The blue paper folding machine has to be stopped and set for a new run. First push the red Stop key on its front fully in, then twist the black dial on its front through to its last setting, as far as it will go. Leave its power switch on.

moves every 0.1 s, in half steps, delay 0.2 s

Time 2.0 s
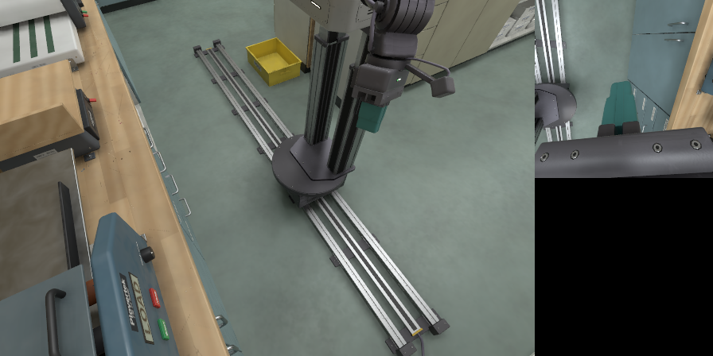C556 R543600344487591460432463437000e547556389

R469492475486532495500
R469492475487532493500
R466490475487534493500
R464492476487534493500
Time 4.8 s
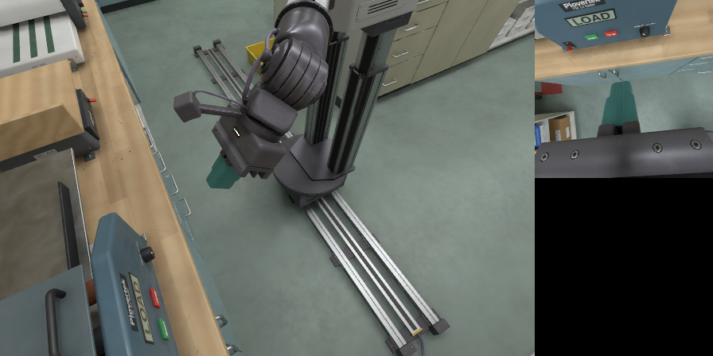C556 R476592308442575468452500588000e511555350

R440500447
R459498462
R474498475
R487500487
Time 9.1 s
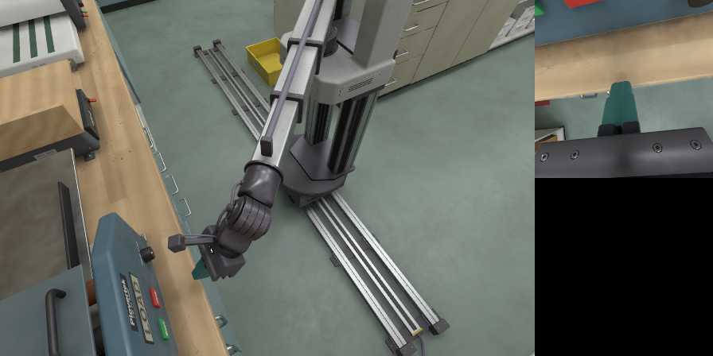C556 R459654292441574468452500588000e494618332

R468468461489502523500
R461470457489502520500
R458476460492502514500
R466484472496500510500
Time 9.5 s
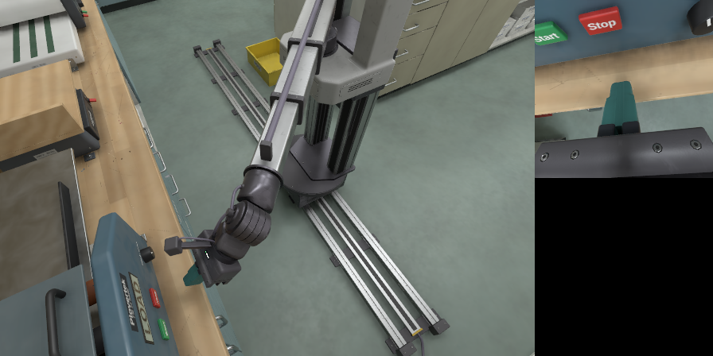C556 R455650287433565464453500588000e494618329

R477492483
R481498490499500501500
R483500492
R487500493
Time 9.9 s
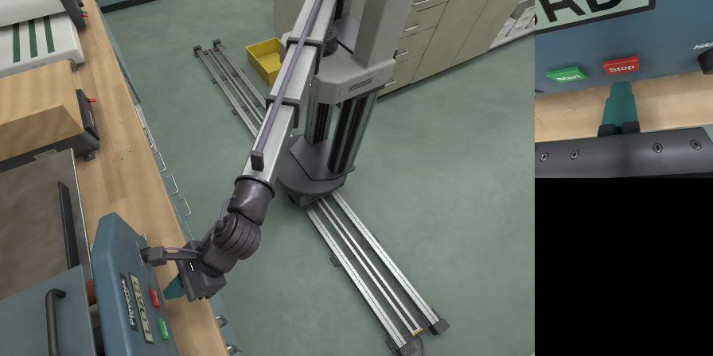C556 R448647281429559462453500588000e490618323

R489500494
R489500494
R490500496
hold
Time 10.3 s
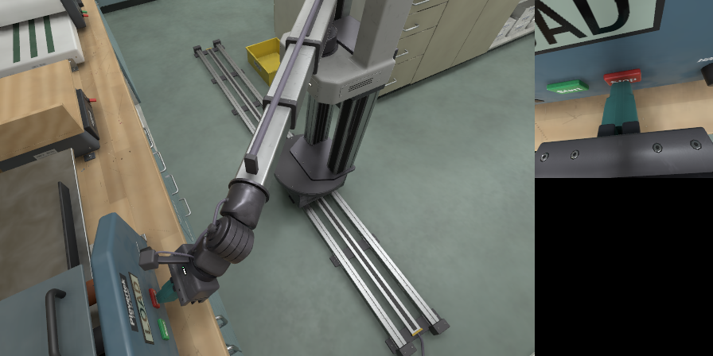C556 R445647279429559462453500588000e487618322

R493500496
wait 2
R501500501499500501540
R513500513501500501540
R530502535506500503540
R542504555511500503540
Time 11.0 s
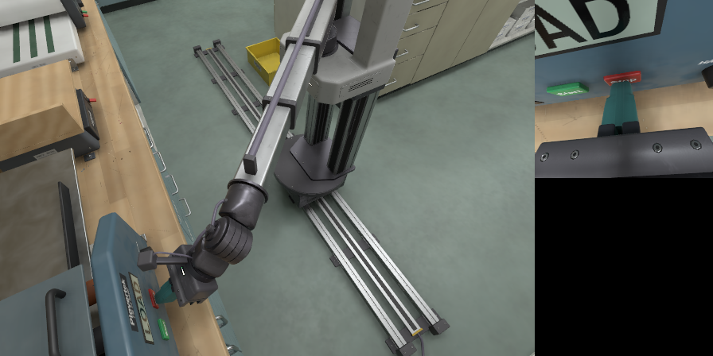C556 R445647279429559462453500588000e487618322

R532506562520500505540
R516506558528502508538
R503506551533502509500
R495506545534502508500
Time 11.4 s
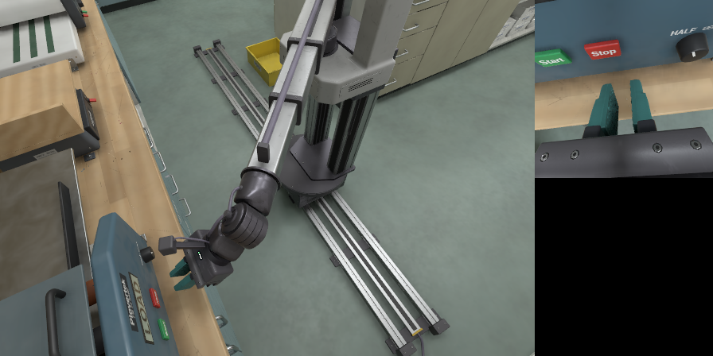C556 R451647289427560467453492588023e493618329

R488506541534504505500
R483504537535506504500
R478502531534506502500
R469502529533508501500
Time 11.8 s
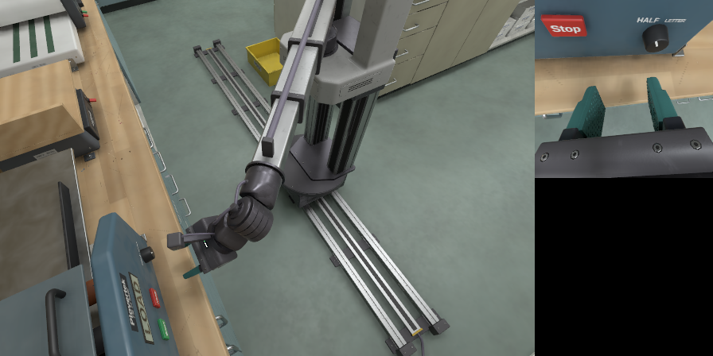C556 R451648299423562483456468584052e495618332

R455504520530508498500
R444504512523508497500
R451502502513506498500
R467500493
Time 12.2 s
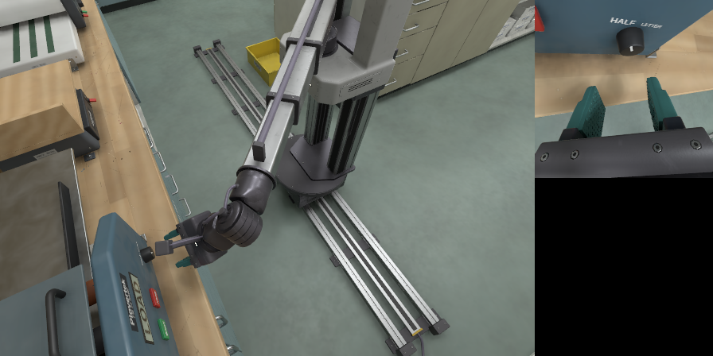C556 R444649305422563501460449576052e489618329

R476500490
R479500490500500500491
R483500492
R489500492
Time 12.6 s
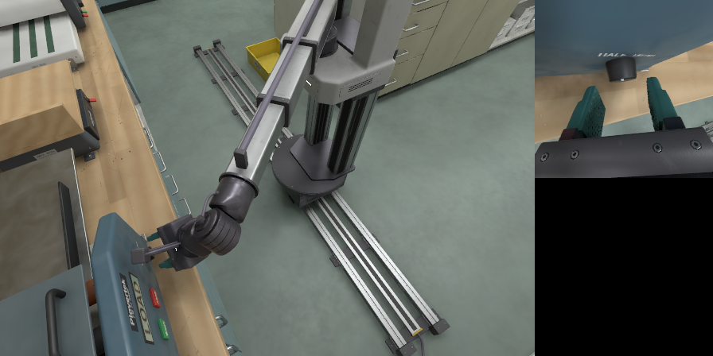C556 R436649305423564507461445574052e481618325

R493500496
hold
R500500500500500500480
hold
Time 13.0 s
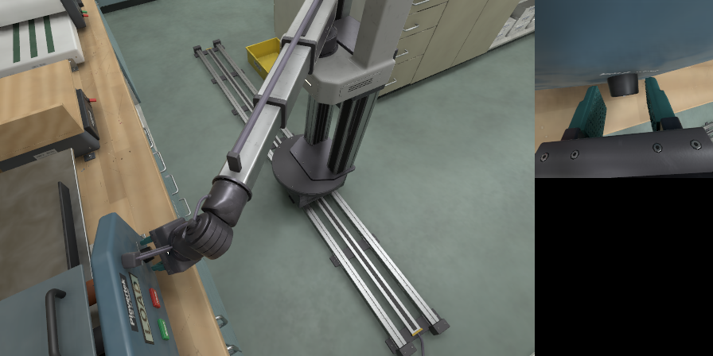C556 R433649303423564507461445574044e479618323

hold
hold
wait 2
R501502496493498499490
R501504496484496499500
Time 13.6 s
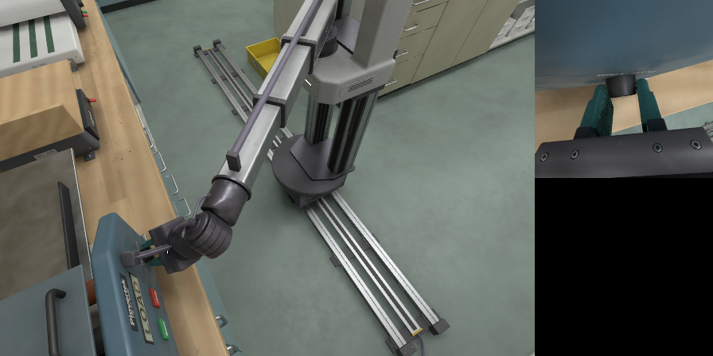C556 R433649304423564507461445574031e478618324

R500504494473494496500
R501504493466494495500
R501506493462494493500
R503504491462494493500
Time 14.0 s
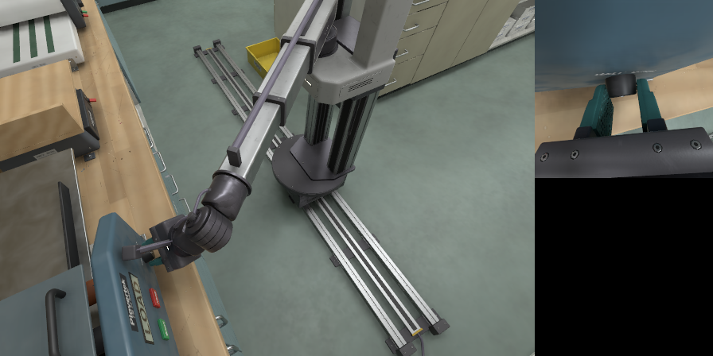C556 R433649303424564499459453579031e478618327

R503504491463496489500
R503504491463498486500
R503504491464498485500
R503502491464498482500
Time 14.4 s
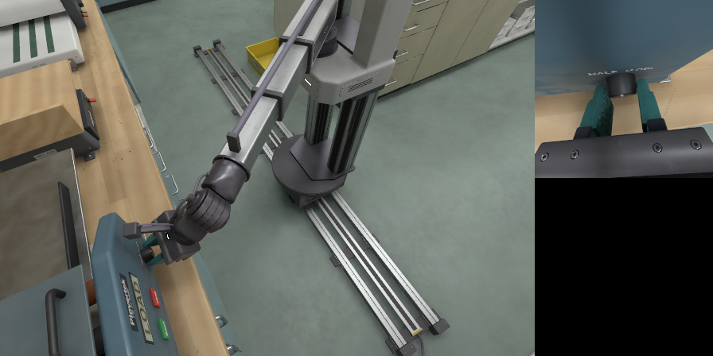C556 R433650303427565478455479587031e477618336

R503502491466498481500
R506502491467498479500
R506502491469496478500
R504500493470496476500
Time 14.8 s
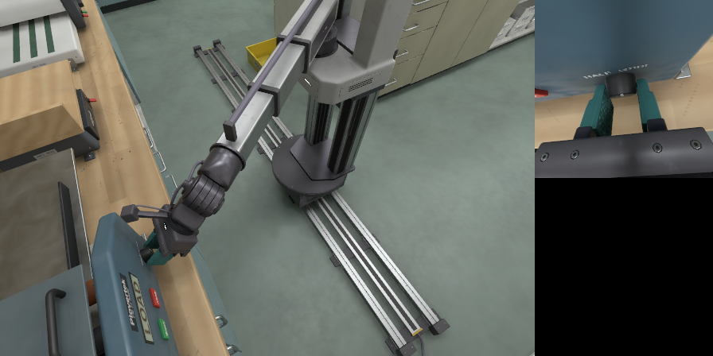C556 R433650302435566461454508589031e474618344

R504500493471496475504
R504500493473494473490
R504498493477494475490
R504498493483494478500
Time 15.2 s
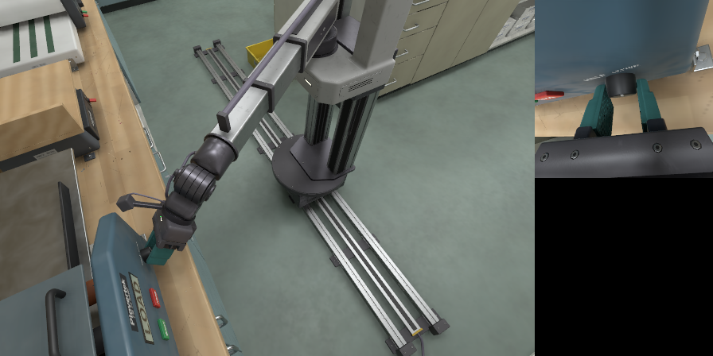C556 R434650301448565445457536583031e470618350

R503498494486494480500
R503498494491496489513
R503498494496498496500
hold
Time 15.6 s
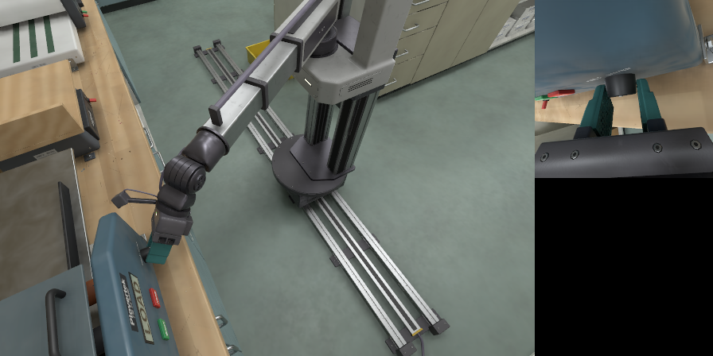C556 R434649301460564434461553575031e465618355

hold
hold
hold
R510500507500500497540
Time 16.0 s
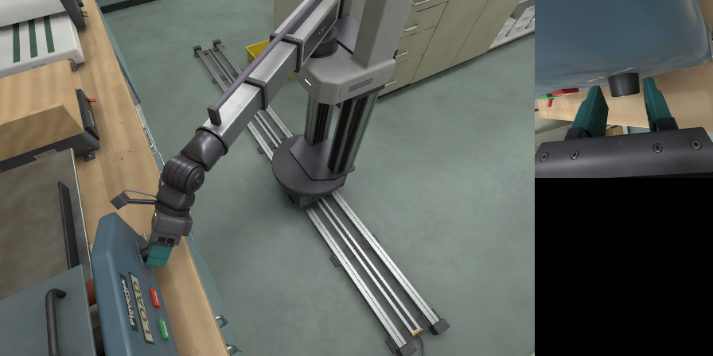C556 R435649300462563433461555574044e465618355

R526500514501500501540
R540502522507502510540
R547502526516504518540
R543502525520506522540
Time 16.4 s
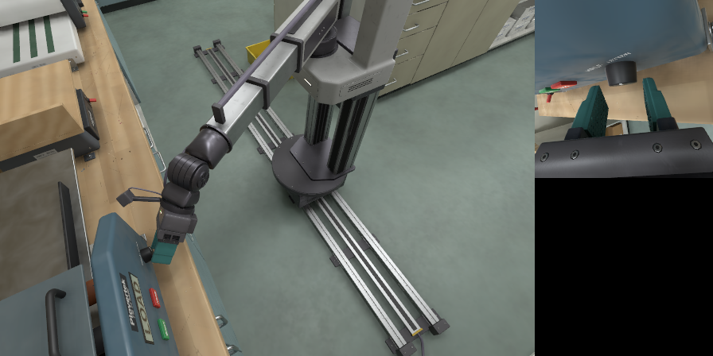C556 R438649302461564433461554574044e467618357

R533502521523506525540
R530504518524504524532
R527504518526504522500
R529502519526502522500
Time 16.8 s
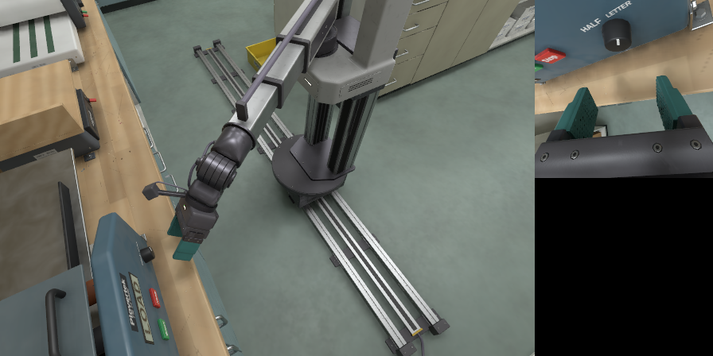C556 R446650307448565445456535583075e480618358

R530502521527502521500
R533502521527502518500
R534502519523500514500
R528502517514500508500
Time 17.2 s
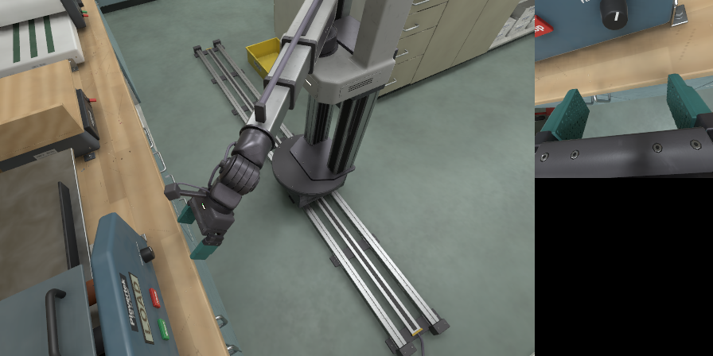C556 R453650312437566458453511588093e490618356

R523502514507500504500
R513502507
hold
hold
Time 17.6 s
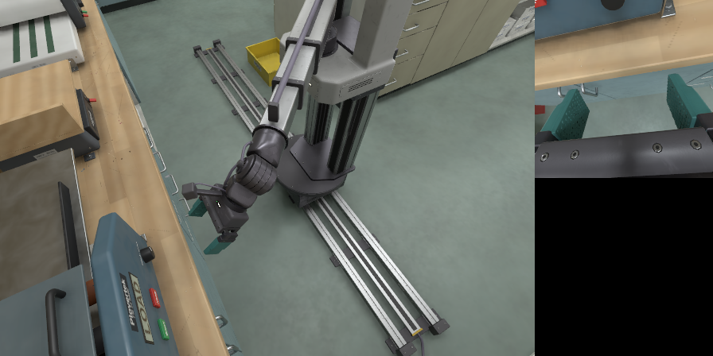C556 R459650315434566464453500588093e498618356

hold
hold
hold
hold
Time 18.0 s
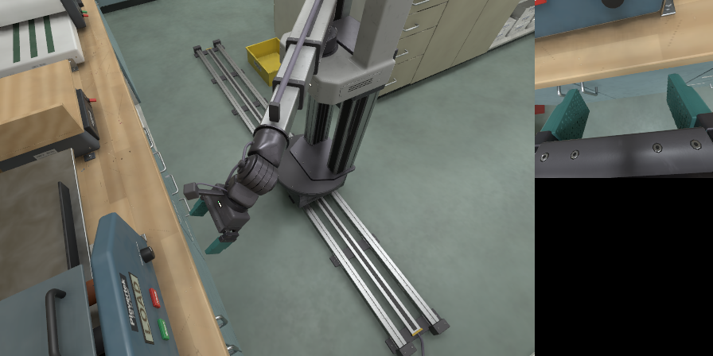C556 R459650315434566464453500588093e498618356

hold
hold
hold
hold
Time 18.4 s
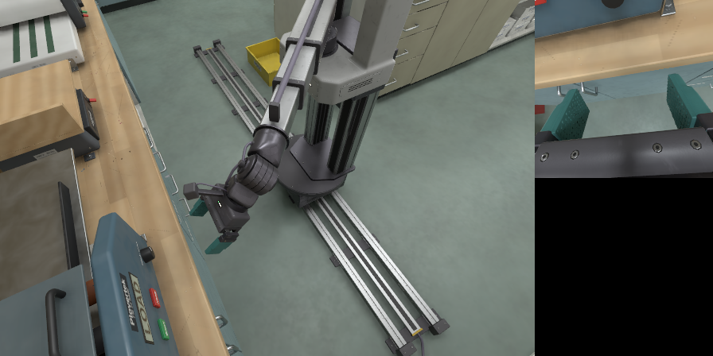C556 R459650315434566464453500588093e498618356

done
